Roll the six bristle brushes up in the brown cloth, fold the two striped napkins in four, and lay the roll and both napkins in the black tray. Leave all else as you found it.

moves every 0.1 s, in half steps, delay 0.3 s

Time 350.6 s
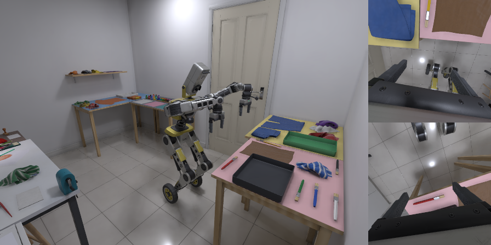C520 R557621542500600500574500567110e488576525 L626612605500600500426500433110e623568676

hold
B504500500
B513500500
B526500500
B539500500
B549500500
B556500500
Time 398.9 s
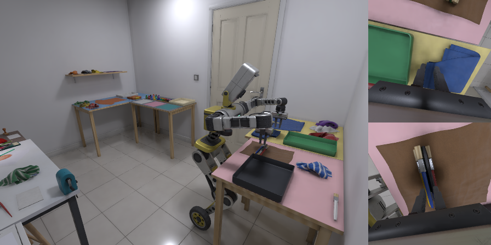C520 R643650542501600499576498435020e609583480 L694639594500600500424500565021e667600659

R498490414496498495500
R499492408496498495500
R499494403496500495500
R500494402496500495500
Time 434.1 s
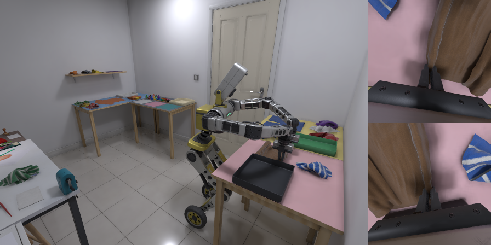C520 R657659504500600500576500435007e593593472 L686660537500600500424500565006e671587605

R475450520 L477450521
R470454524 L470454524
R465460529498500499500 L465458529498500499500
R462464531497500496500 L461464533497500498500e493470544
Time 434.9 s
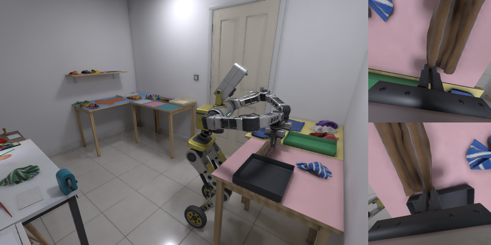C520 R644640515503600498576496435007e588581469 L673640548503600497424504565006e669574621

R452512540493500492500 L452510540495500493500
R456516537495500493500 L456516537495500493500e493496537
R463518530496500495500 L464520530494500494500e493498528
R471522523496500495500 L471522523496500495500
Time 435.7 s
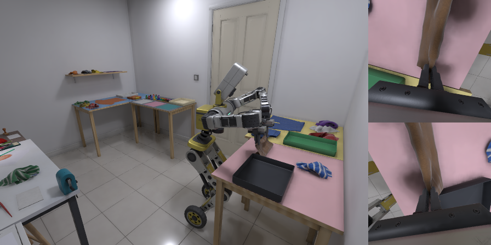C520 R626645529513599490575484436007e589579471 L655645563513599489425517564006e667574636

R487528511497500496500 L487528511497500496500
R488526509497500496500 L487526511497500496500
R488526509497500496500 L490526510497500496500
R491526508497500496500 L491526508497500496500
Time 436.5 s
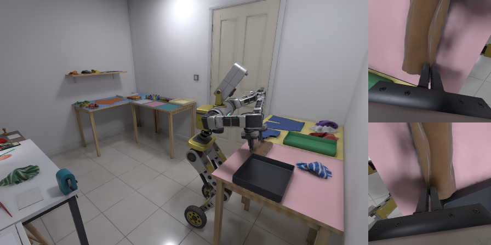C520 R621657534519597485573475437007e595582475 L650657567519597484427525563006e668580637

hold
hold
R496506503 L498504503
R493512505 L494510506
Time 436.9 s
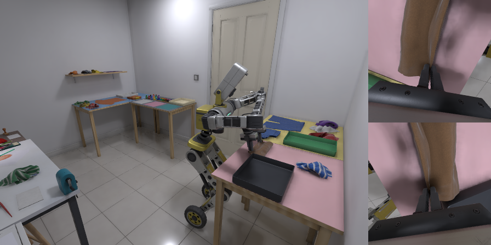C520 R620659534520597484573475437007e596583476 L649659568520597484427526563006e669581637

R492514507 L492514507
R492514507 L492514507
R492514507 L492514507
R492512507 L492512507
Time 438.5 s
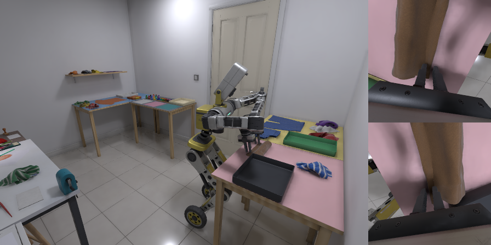C520 R617663537520597484573475437024e598586478 L646663570520597484427526563024e669583636

hold
hold
R496492503 L500496500
R493484505 L499492502
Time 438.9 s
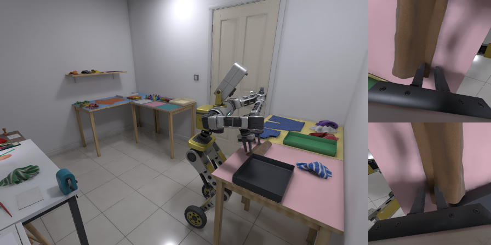C520 R617663537520597484573475437024e598585478 L646663571520597484427526563024e669582637

R495488504 L497492501
hold
L500500500
hold
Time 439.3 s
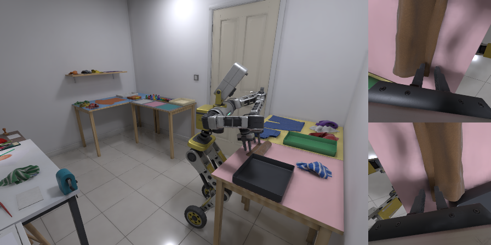C520 R616661538520597484573475437024e598584479 L646661571520597484427526563024e669582637

R500498500500500500503
R501486498501500503500 L503492499503500504500
R504476497503500504500 L504484500504502505500
R505472496504500505500 L508480498504502505500
R505474496506500506503 L511480497505500507500
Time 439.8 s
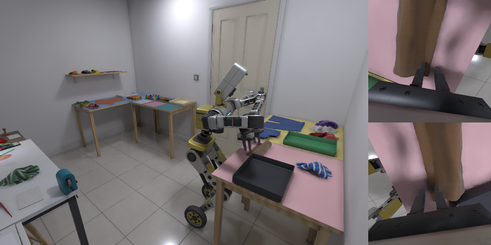C520 R616660538519597484573475437027e598584478 L646661571520597484427525563024e669581638

R506478497506500506500 L515478494505500507500
R508480498504500505510 L519476495504500505503
R513484498503500506500 L533474498504500505500
R515486497503500506510 L549472502504500505503
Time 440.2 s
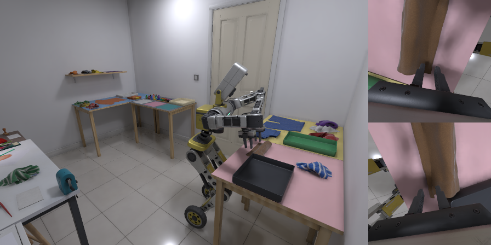C520 R617654537516598488574480436030e594581475 L648657570515598488426519564024e668579639

R517488498506500506500 L570468505504500505500
R521488500506500506510 L587466505504500505503
R525490500505500507500 L597468504504500505500e494496510
R529492502503500506510 L598470498504500505500e499492493
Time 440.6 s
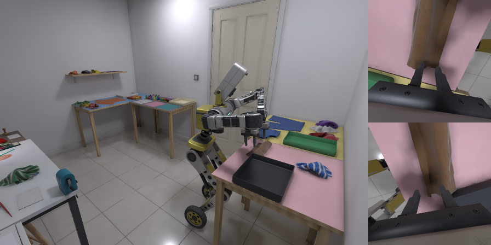C520 R620651537511599491575485436050e593581474 L656651570511599491426514565029e666578644

R528494504504500505500 L589474484504500505500e507492472
R528496504506500506504 L577478470504500505500
R529500505504500505500 L564484456502500501500
R530502508503500504504 L556486445499500497503
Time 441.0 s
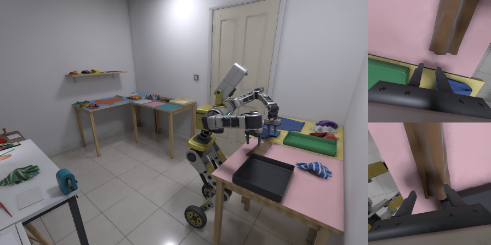C520 R625649537506600494576492435070e594582475 L677644570507600494425509565032e666577643

R531504510 L554488436497500494500
R534504510502500501504 L555490430e508496429
R535506511502500501500 L557492427496500495500e507500419
R536508513503500502504 L559492421496500495500e502508411
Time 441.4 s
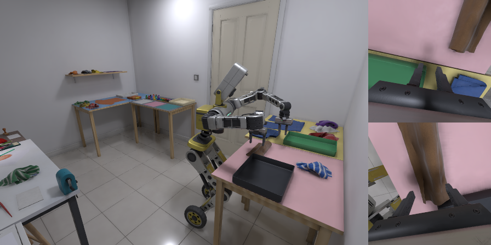C520 R632648538503600497576496435078e597584477 L691640559506600495425508566032e669577629

R537510516 L557496415496500495500e499520401
R538510514502500501500 L554496416e489522397
R525508509 L532498447497500496500
hold
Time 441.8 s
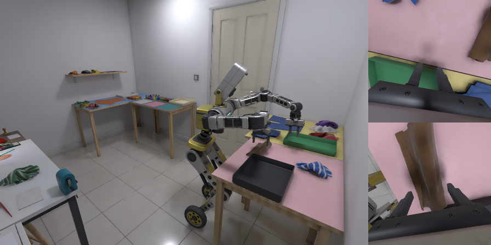C520 R640650541501600499576499435086e601586482 L704638543508599492425511565035e669578609

R499500502500500500500 L504498500
hold
hold
R502512501508500509495
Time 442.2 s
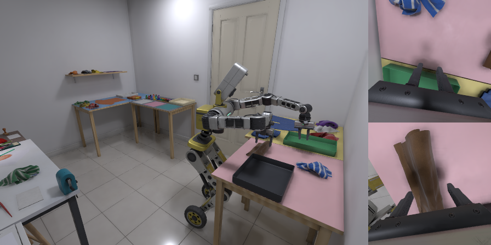C520 R644651543501600499576499435086e603587484 L710638533510599491426513565035e668580601

R503524504518500521490
R501528503520500525500 L500502500
R497526505519500522500
R498522503511500513500
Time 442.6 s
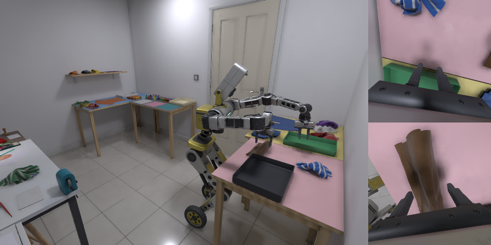C520 R644653543495600504576506435076e603591484 L710637533510599491426514565035e668580601

R500520500504500505500 L500500500
R500518500
R500518500
R500516500
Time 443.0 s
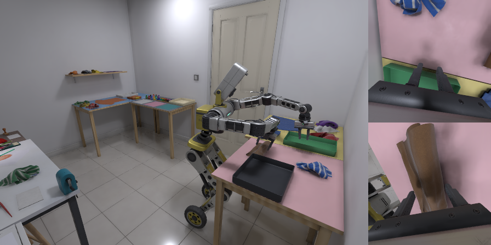C520 R644658544482597515574524437076e604597484 L710638533510599491426514565035e668580601

R500512500
R500506500
hold
hold
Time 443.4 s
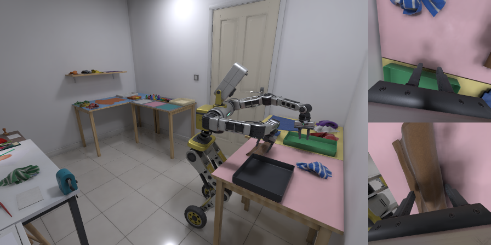C520 R644662544482597515574524437076e604599484 L710638533510599491426514565035e668580601

R499502502500500500497
hold
R497502501500500500497
R497502501
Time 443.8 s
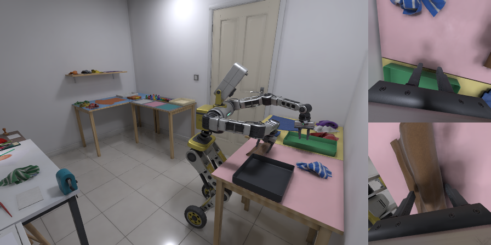C520 R644663544482597515574524437075e604599484 L710638533510599491426514565035e668580601

R498504503500500500497
R498504503
R499502502500500500497
hold
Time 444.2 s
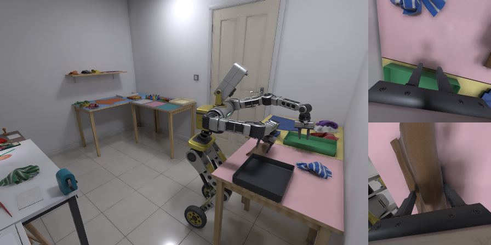C520 R643663544482597515573524437067e604600484 L710638533510599491426514565035e668580601

R500500500500500500497
hold
R500500500500500500497
hold
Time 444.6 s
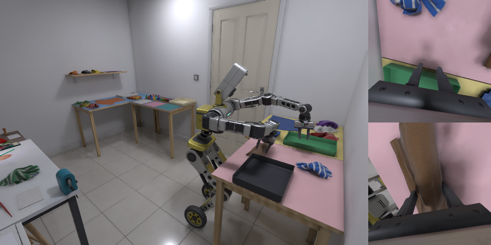C520 R643664545482597515574524437061e604600485 L710638533510599491426514565035e668580601

R500500500500500500497
hold
R500498500500500500497
hold
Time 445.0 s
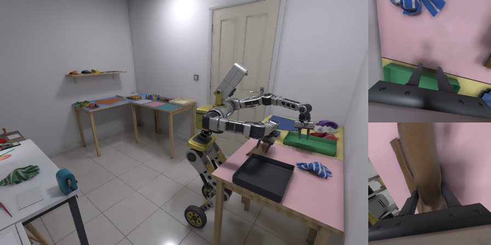C520 R643664544482597515574524437055e604600485 L710638533510599491426514565035e668580601

R500500500500500500497
hold
R500500500500500500497
hold
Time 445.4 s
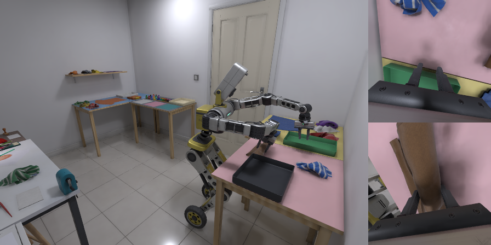C520 R643664544482597515574524437049e604600484 L710638533510599491426514565035e668580601

R500500500500500500497
hold
R500500500500500500497
hold
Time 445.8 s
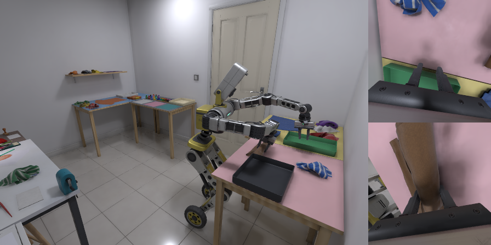C520 R643664544482597515574524437043e604600484 L710638533510599491426514565035e668580601

R500500500500500500497
hold
R500500500500500500497
hold
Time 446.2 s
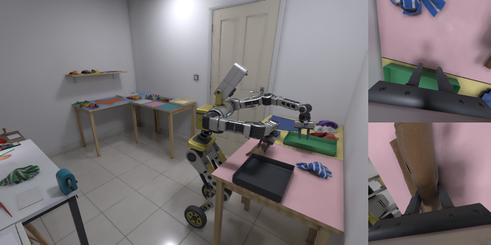C520 R643664544482597515574524437037e604600484 L710638533510599491426514565035e668580601

R500500500500500500497
hold
R500500500500500500497
hold
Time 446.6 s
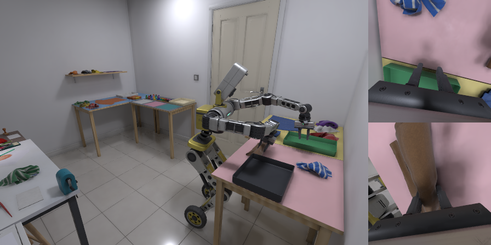C520 R643664544482597515573524437032e604600484 L710638533510599491426514565035e668580601

R500500500500500500497
hold
hold
hold
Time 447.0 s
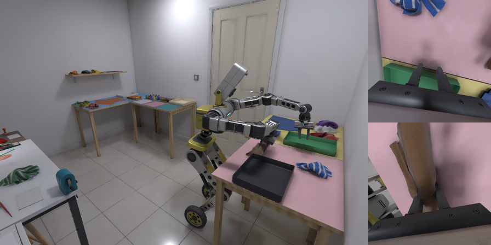C520 R643663544482597515574524437028e604600484 L710638533510599491426514565035e668580601

hold
hold
R498490503496500495500
R497480505492500491500
R496474507492500489497
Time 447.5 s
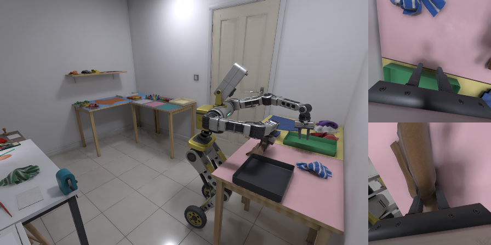C520 R643663544482597515573524437028e604600484 L710638533510599491426514565035e668580601

R494474506492500489500
R495476504490500490497e502470505
R496478507490500490500e502468508
R493480508491500488497e501468507
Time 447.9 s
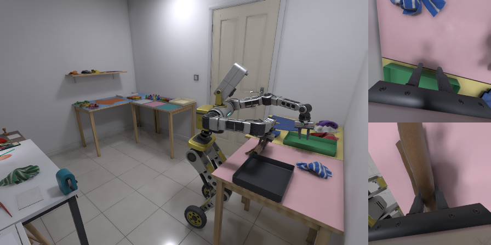C520 R642659546489599509575514435025e604595484 L710638533510599491426514565035e668580601

R493480505491500488500e498472503
R493480505491500488497
R493482508492500491500
R495490504494500494500
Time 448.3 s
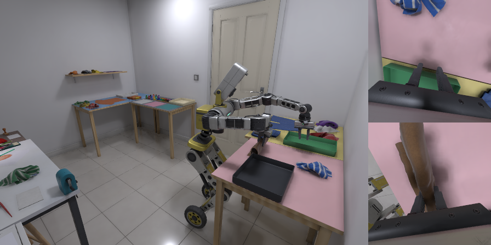C520 R641654547498600502576502435022e604588486 L710638533510599491426514565035e668580601

hold
hold
hold
hold
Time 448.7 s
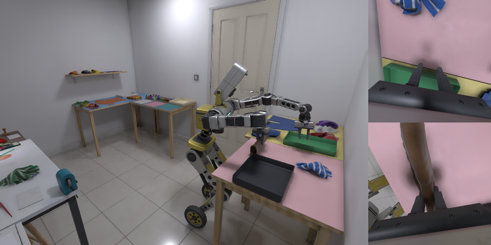C520 R640652548503600497576496435021e604585487 L710638533510599491426514565035e668580601

hold
R502492501
R503482499
R504478497
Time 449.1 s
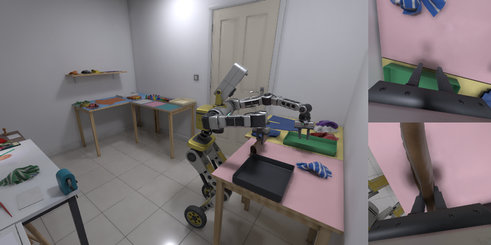C520 R640652548503600497576496435021e604585487 L710638533510599491426514565035e668580601

R502478497
R502480497
R503482499
R503488499
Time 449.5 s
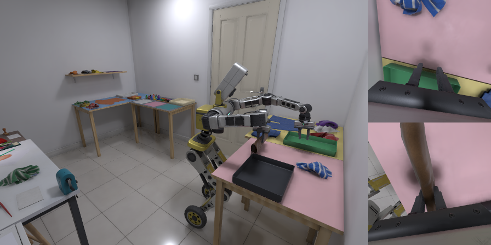C520 R641648547503600497576496435021e603583487 L710638533510599491426514565035e668580601

hold
hold
hold
hold
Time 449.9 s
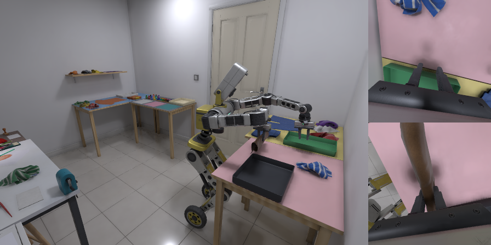C520 R641645547503600497576496435021e603582487 L710638533510599491426514565035e668580601

hold
hold
hold
hold
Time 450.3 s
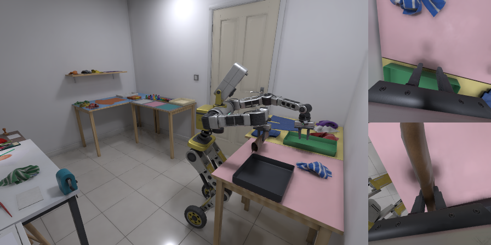C520 R641645547503600497576496435021e603582487 L710638533510599491426514565035e668580601

hold
hold
hold
hold
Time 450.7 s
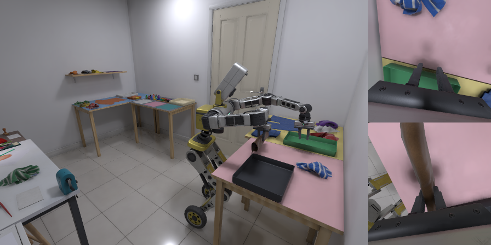C520 R641645547503600497576496435021e603582487 L710638533510599491426514565035e668580601

hold
hold
hold
hold
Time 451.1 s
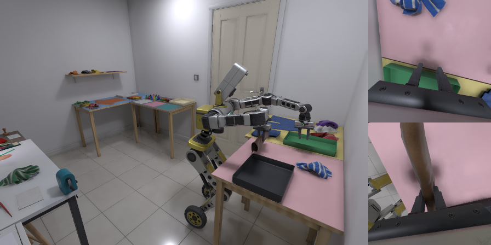C520 R641645547503600497576496435021e603582487 L710638533510599491426514565035e668580601

hold
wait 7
R494506506497500496500
R490512513497500494500
R487514515495500493500
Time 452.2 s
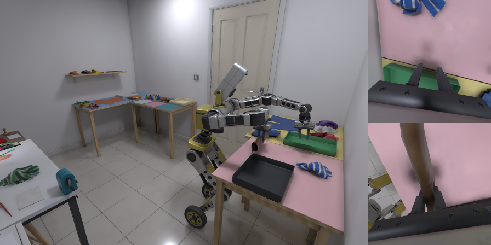C520 R641645547503600497576496435021e603582487 L710638533510599491426514565035e668580601

R486514513494500494500
R484516512494500494500
R484516512495500493500
R487514511495500493500
